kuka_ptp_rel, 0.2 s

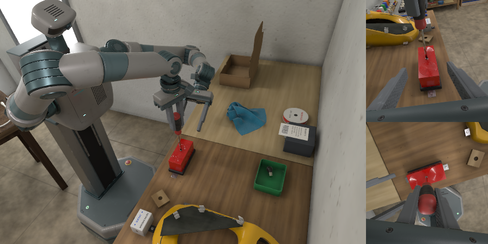R joints 129 7 -118 95 -50 69 90, 543 38 222, 0 0 -100, -33 -94 0, 29. L joints 50 58 -48 120 -72 54 -37, 530 132 126, 11 -86 -50, -99 -13 0, 85. Torso joints 627. Base. Camera 978 -519 875, -43 60 -67, 85 52 -9

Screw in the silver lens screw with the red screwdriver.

R: PTP_REL {A1 2.86, A2 -1.71, A3 -3.75, A4 -0.33, A5 4.56, A6 -2.47, A7 16.88}
R: GRIP(18.7)
